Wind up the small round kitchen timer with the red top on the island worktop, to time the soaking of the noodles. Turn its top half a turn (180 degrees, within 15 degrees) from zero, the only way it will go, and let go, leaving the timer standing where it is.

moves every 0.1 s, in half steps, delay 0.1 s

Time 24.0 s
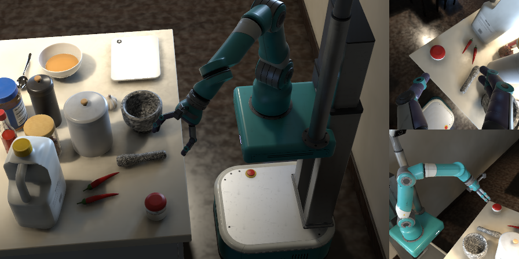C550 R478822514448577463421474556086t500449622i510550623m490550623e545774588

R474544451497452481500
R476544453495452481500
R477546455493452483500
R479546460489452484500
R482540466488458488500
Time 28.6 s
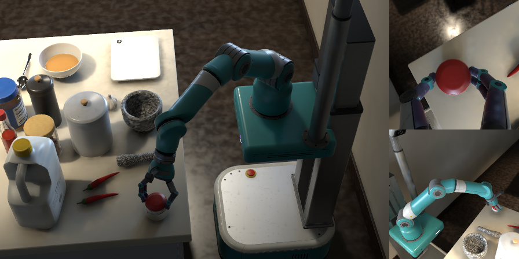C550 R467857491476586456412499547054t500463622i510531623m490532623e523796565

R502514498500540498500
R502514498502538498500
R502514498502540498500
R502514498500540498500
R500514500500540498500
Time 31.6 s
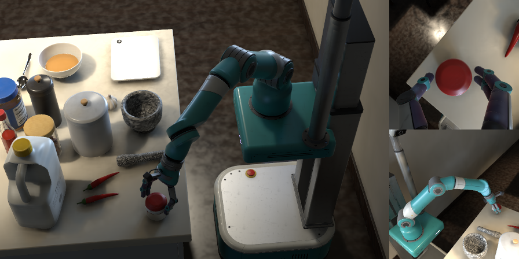C550 R467858491467587463425500566070t500457622i510541623m490542623e525795563

R496500499498428498500
R496500499500428498500
R496500499498430500500
R498500500498442500500
R498500500498458500500
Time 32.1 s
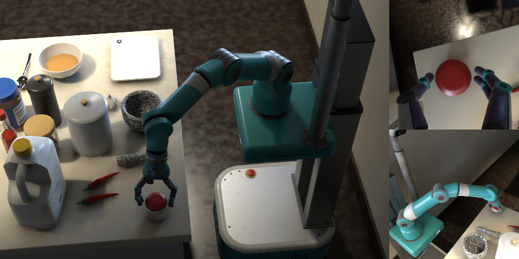C550 R467858490500586450400501501070t500457622i510541623m490542623e513805564

R500502500500478500500
hold
hold
hold
Rt500505500i500495500m500495500
Rt500506500i500494500m500494500
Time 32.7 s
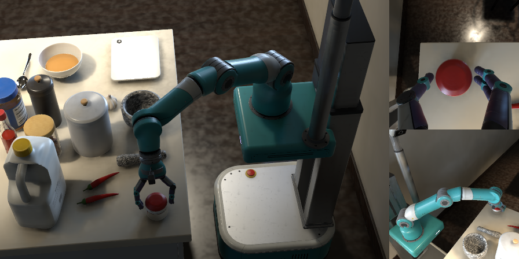C550 R467858490507586450401501487070t500457622i510541623m490542623e511808563

Ri500494500
Ri500494500m500495500
Ri500495500m500495500
Rt500497500i500495500m500495500
Rt500503500
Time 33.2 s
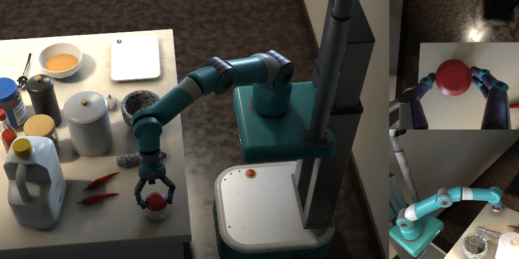C550 R467858490507586450401501487058t500462622i510534623m490535623e511808563

Rt500516499i500489499m500489499
Rt500528495i500482497m500482497
Rt500530493i500479496m500479496
Rt500532492i500476495m500476495
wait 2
R500502500i500476494
R500508500
R500514500500504498500
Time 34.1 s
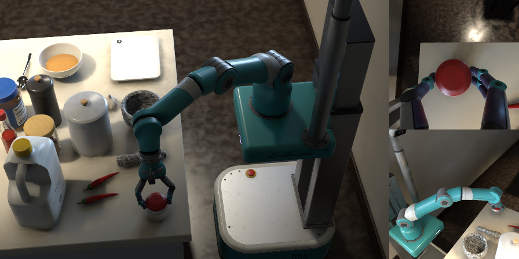C550 R467858490507586450401501487054t500464622i510532623m490533623e511808563

R500516500500512498500
R500516500500522500500
R500514500502532500500
R500514500502536498500
R500514500502538498500
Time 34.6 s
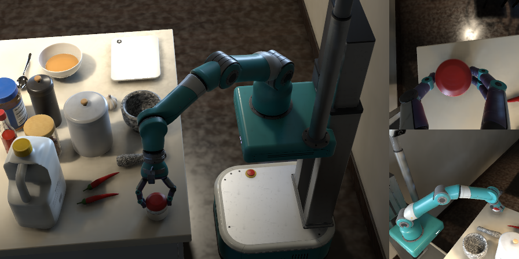C550 R467859490499586449400501503054t500464622i510532623m490533623e515803565

R500514500502540498500
R502514500502540498500
R502514500502540500500
R500514498502538500500
R500514498502538498500
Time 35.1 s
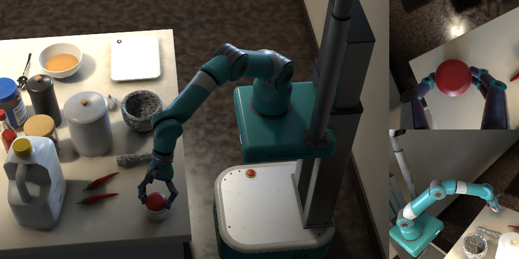C550 R467859491481586453407501538054t500464622i510532623m490533623e521797565

R500514500500540498500
R500514498500540498500
R500514498502540498500
R500514498502540498500
R500514498502540498500
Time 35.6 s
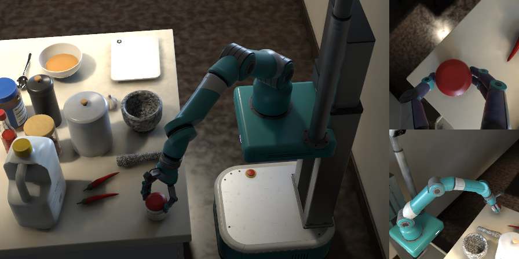C550 R467859491466586462426501568054t500464622i510532623m490533623e525795563

R500514498502540498500
R500514498502540500500
R500514498500540500500
R500516498500540498500
R500516498502540498500
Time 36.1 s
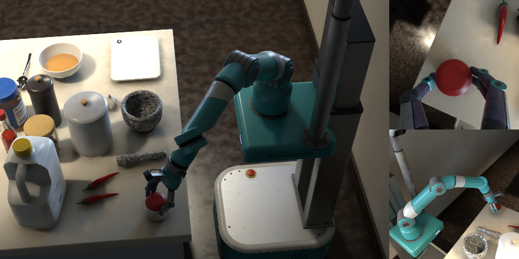C550 R468858491455586476455501589054t500464622i510532623m490533623e528798559

R500514498502540498500
R498514498500534498500
R498516498500526500500
R498516498502518500500
hold
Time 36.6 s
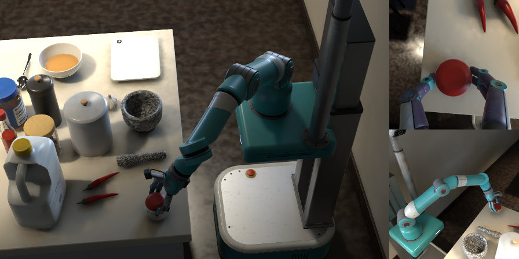C550 R468859490450586492486501599054t500464622i510532623m490533623e528806552

hold
R498516500500502498500
hold
hold
R498506500t500516497i500488498m500487498
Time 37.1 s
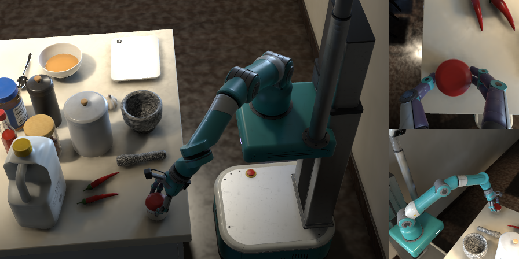C550 R468859490450586493489501599054t500464622i510532623m490533623e528806552

R498512500t500501500i500499500m500499500
Rt500499500i500501500m500501500
R498508500t500498500i500502500m500502500
Rt500497500i500503500m500504500
R500494500t500493500i500510500m500508500
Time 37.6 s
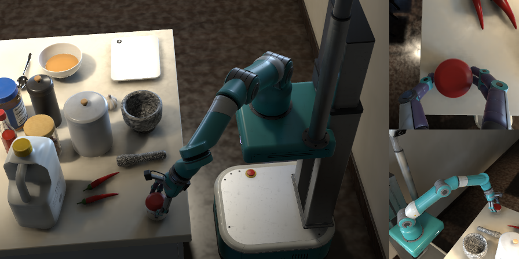C550 R468860490450587494489501599059t500461622i510534623m490535623e528807551

R500478500496496499500t500485500i500517500m500516500
R502460502490494498500t500485500i500518500m500517500
R503442509484492497500t500490500
R506428511480488497500
R511426518477486494500
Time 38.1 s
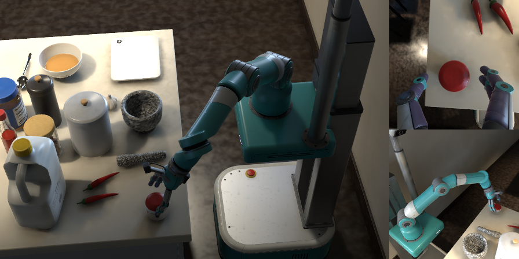C550 R468852491451586486485508599093t500445622i510553623m490553623e529800556

R514430523477486494500
R520436528478486496500
R523444532478488496500
R523456532481490495500
R519466530485490495500
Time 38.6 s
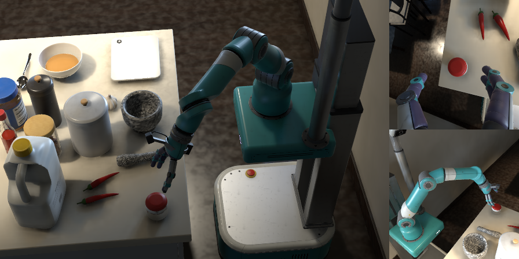C550 R472834497458583462474529592096t500444622i510554623m490555623e534784572

R516478523489492496500
R513486517492496497500
R507494509496498499500
hold
hold
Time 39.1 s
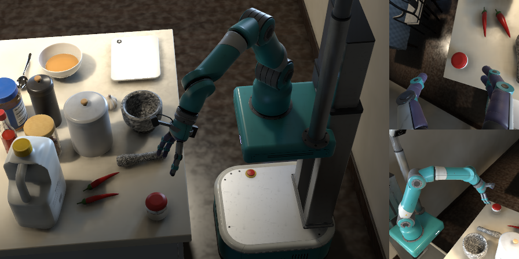C550 R477828502462579452469538587096t500444622i510554623m490555623e538778581

hold
hold
hold
hold
hold
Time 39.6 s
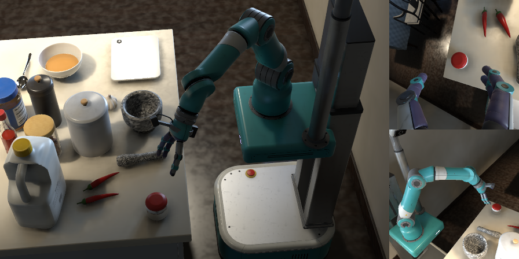C550 R476828502462579452469538587096t500444622i510554623m490555623e538778581

hold
hold
hold
hold
hold
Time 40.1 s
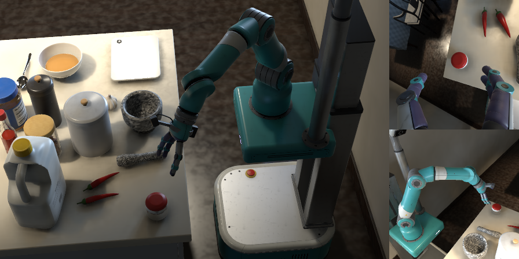C550 R476828502462579452469538587096t500444622i510554623m490555623e538778581

done
